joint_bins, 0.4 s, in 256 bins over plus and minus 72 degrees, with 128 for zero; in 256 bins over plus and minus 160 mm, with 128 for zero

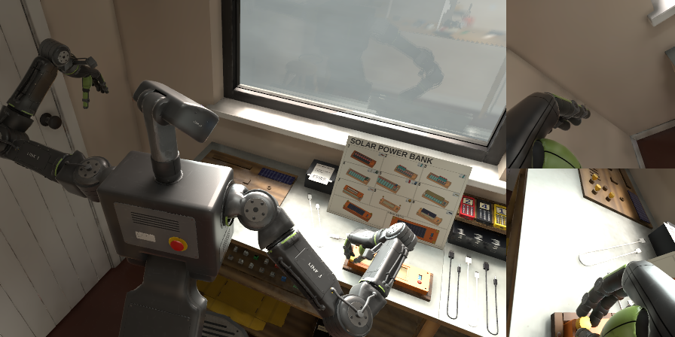R joints -45 48 55 102 99 -84 -71, 228 -501 49, 1 3 -100, 66 75 3, 7, tips 14 36 123, 24 59 125, 6 57 125, -10 41 59, -21 40 53. L joints 109 83 -66 102 89 -96 18, 400 445 395, 0 0 -100, -100 0 0, 96, tips 15 12 123, 21 -106 124, 4 -106 125, -13 -107 122, -28 -104 102. Torso joints 390. Base. Camera -596 -346 1006, 77 17 -62, 24 -97 3

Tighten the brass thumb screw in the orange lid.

123 103 134 161 82 156 211 0 128 128 128 127 127 127 128 128 128 127 129 127 128 128 128 128 128 128 128 128 128 128 255 128 128 128 128 128 128 128 128 128 128 128 128 128 128 128 128 128 128 128
